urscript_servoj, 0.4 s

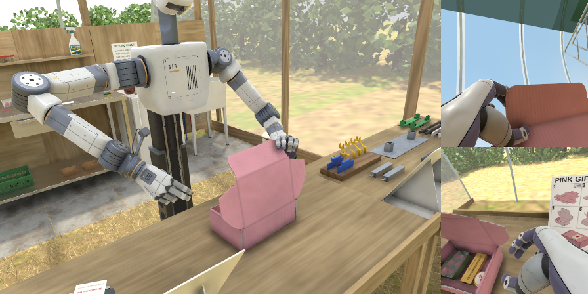R joints 97 73 -131 108 -27 5 163, 517 -256 216, 1 70 -71, 100 -1 0, 36, tips 15 21 124, 24 72 125, 7 72 125, -10 40 66, -21 39 60. L joints 26 30 -50 74 23 59 18, 591 83 259, 67 -75 4, 6 0 -100, 33, tips 20 -21 124, 23 -70 125, 6 -69 125, -10 -40 64, -21 -39 58. Torso joints 818. Base. Camera 1262 -624 669, -77 53 -36, 59 81 -7
servoj([1.7006, 1.2729, -2.2897, 1.8793, -0.4709, 0.0832, 2.8514]) # right
rq_move(160) # right
set_thumb([0.015, 0.021, 0.124]) # right
set_index([0.024, 0.072, 0.125]) # right
set_middle([0.007, 0.072, 0.125]) # right
set_ring([-0.010, 0.040, 0.066]) # right
set_little([-0.021, 0.039, 0.060]) # right
servoj([0.4527, 0.5292, -0.8756, 1.2867, 0.4064, 1.0221, 0.3181]) # left
rq_move(167) # left
set_thumb([0.020, -0.021, 0.124]) # left
set_index([0.023, -0.070, 0.125]) # left
set_middle([0.006, -0.069, 0.125]) # left
set_ring([-0.010, -0.040, 0.064]) # left
set_little([-0.021, -0.039, 0.058]) # left
set_torso([0.818])
set_base([0.000, 0.000, 0.0000])

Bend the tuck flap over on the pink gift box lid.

servoj([1.7006, 1.2744, -2.2893, 1.8813, -0.4713, 0.0825, 2.8508]) # right
rq_move(161) # right
set_thumb([0.015, 0.021, 0.123]) # right
set_ring([-0.010, 0.040, 0.067]) # right
servoj([0.4843, 0.4759, -0.8739, 1.1633, 0.3361, 1.2015, 0.2751]) # left
rq_move(174) # left
set_thumb([0.015, -0.024, 0.124]) # left
set_index([0.024, -0.070, 0.125]) # left
set_middle([0.006, -0.069, 0.124]) # left
set_ring([-0.010, -0.041, 0.060]) # left
set_little([-0.021, -0.040, 0.054]) # left
